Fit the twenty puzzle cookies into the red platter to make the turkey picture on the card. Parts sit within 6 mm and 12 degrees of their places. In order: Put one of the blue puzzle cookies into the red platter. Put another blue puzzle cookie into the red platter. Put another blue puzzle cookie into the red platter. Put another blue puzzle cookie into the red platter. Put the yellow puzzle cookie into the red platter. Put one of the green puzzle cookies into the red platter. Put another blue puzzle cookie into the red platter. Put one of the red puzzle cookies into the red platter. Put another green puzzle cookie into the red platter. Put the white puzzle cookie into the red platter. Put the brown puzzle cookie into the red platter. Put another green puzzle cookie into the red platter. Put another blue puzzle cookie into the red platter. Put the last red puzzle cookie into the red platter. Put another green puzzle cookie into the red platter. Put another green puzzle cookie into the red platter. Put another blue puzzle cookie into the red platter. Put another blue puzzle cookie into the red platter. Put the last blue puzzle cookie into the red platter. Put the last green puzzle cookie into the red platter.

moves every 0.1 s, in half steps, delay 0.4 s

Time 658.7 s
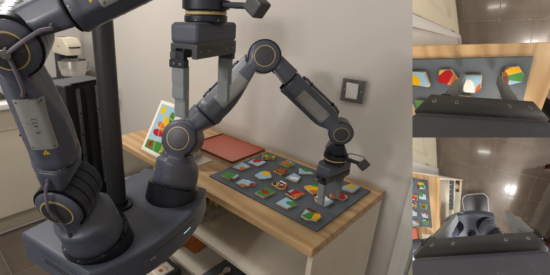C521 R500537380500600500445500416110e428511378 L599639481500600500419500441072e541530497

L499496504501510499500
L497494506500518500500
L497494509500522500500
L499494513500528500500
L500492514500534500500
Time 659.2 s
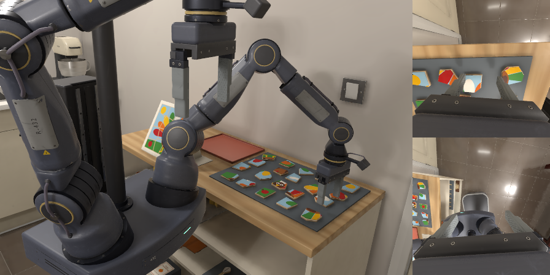C521 R500537380500600500445500416110e428511378 L599638481500600500418500442072e541529497

L500492514500538500500
L500494514499538499500
L499496516500536500500
L499498516500536500500
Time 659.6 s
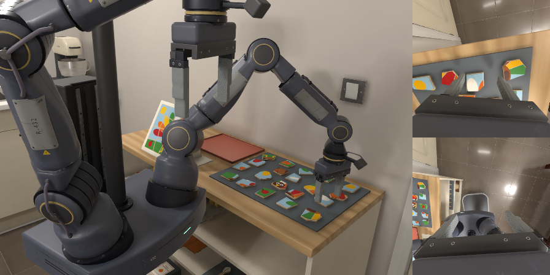C521 R500537380500600500445500416110e428511378 L599638482500600500410500456075e541529498

L499500513500536500500
L497502514500536500500
L499502513500532500500
L499502510500524500500
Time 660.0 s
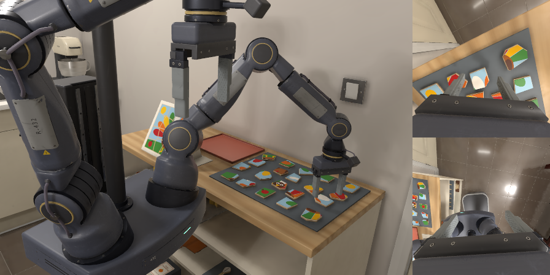C521 R500537380500600500445500416110e428511378 L600637486500600500402500481075e540529502

L499500504500516500500
L499498504500510500500
L497498503
hold
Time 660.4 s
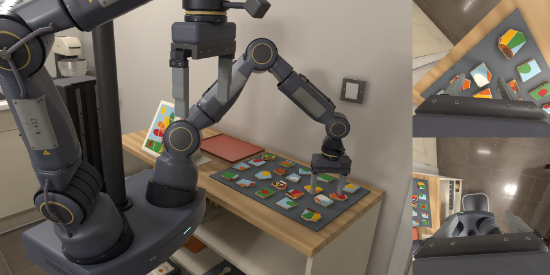C521 R500537380500600500445500416110e428511378 L600637489500600500400500507075e540530505

hold
hold
L499500499
L497504500
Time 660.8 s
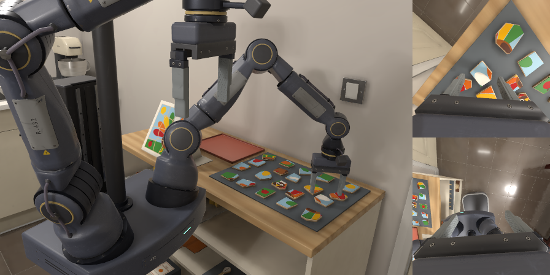C521 R500537380500600500445500416110e428511378 L600637489500600500401500515075e540530506

L499506501
L499506501
L499506501
L497506500
L497506500
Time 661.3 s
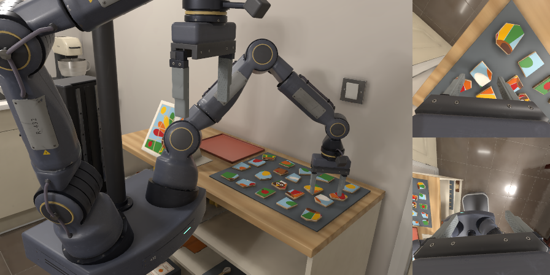C521 R500537380500600500445500416110e428511378 L600638489500600500401500515075e541531505

L499504499
L500504500
L499506501
L497508500
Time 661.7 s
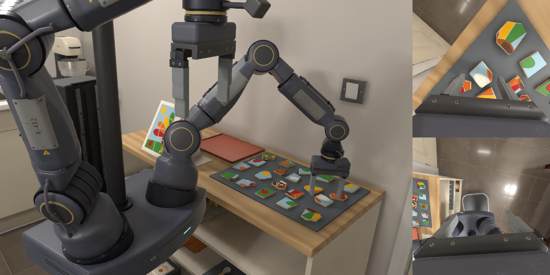C521 R500537380500600500445500416110e428511378 L600640490500600500401500515075e541531505

L497508500
L497510500
L497510500
L497508500
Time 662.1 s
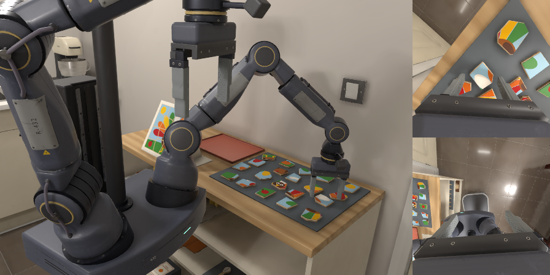C521 R500537380500600500445500416110e428511378 L600641490500600500401500515075e542532505

L497504500
L497504500
L497504500
L499504501
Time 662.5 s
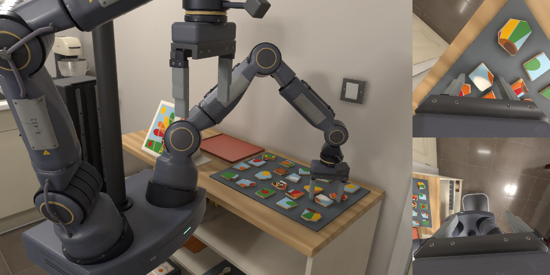C521 R500537380500600500445500416110e428511378 L600644490500600500401500515075e543533505

hold
L499502499
L499502499
L497504500
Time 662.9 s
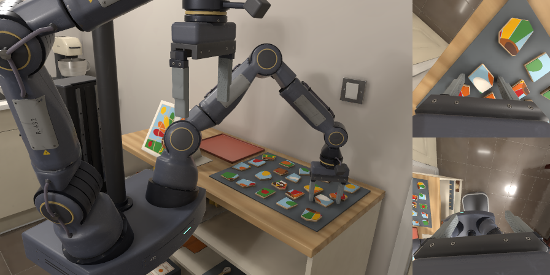C521 R500537380500600500445500416110e428511378 L600645490500600500401500515075e544534505

L497504500
L497498500
hold
hold
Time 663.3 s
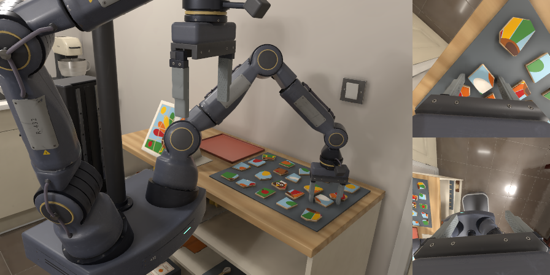C521 R500537380500600500445500416110e428511378 L600646490500600500401500515075e544534505

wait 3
L497492500500500497500
L497488500500500497481
hold
L500494500
hold
hold
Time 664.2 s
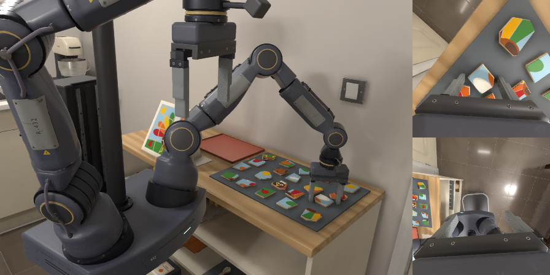C521 R500537380500600500445500416110e428511378 L600645490501600500401501515075e544534505

hold
hold
L497498500500500500496
hold
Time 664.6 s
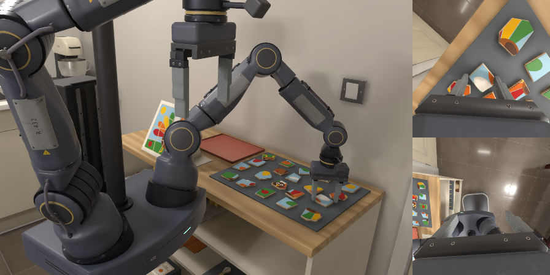C521 R500537380500600500445500416110e428511378 L600644490501600500401501515060e543533505

hold
L497486500
L497474503
L493472510500496500500
L488478521500492500500
L479478541500486500500
L471474558500480500500
L463476578500472500500
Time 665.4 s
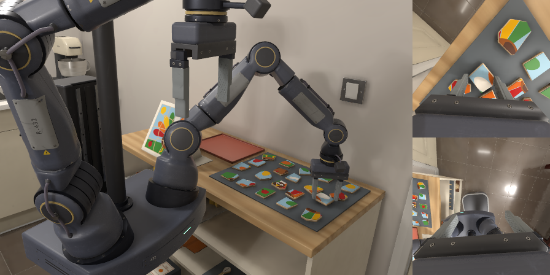C521 R500537380500600500445500416110e428511378 L600642490501600500401501515059e542532505

L457482593500468500500
L455490598500466500500
L455496598501466501500
L453498600501464501500
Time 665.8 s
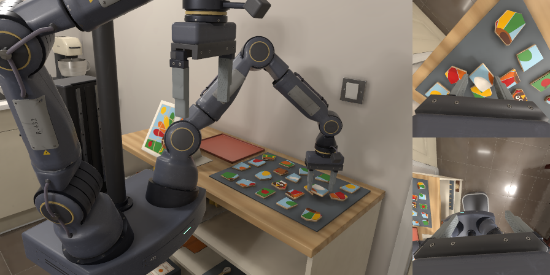C521 R500537380500600500445500416110e428511378 L596637498501600500400501505059e537528509

L453498600500464500500
L452496601500466500500
L452498598500466500500
L452498601500464500500
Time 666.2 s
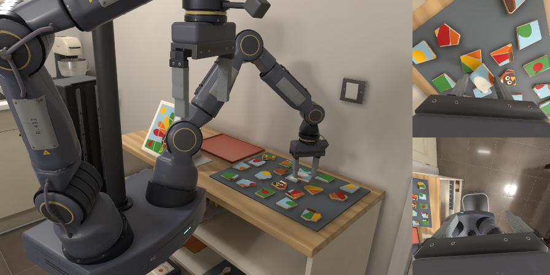C521 R500537380500600500445500416110e428511378 L588635517501600500402501481059e529524514

L455498598500466500500
L453498600501466501500
L455498598501466501500
L453498600501464499500
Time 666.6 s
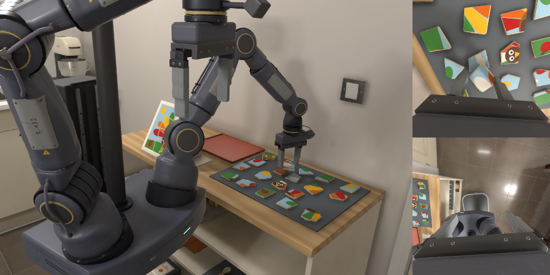C521 R500537380500600500445500416110e429511378 L578635538500600500410500457059e524523519

L453498597501466499500
L452498601501464499500
L455498598500464500500
L453498597500466500500
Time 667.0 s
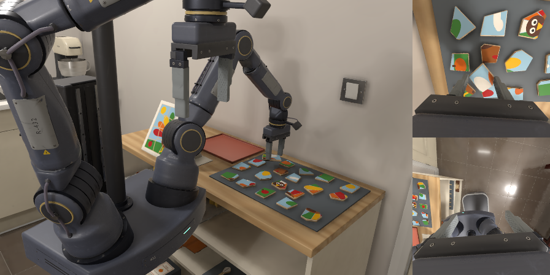C521 R500537380500600500445500416110e429511378 L569635559500600500423500436059e523524523

L453498597500466500500
L455498598501466499500
L455500598501466499500
L453506597500466500500
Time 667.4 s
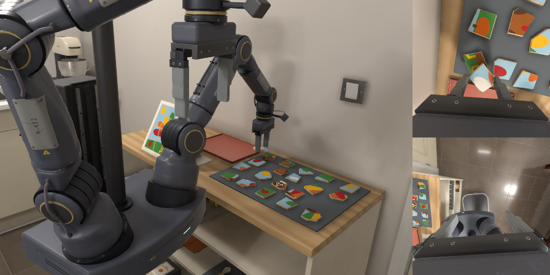C521 R500537380500600500445500416110e429511378 L560635580500600500442500418059e523528530

L455514593500466500500
L461520580501470501500
L471522561503478500500
L481518540501486499500
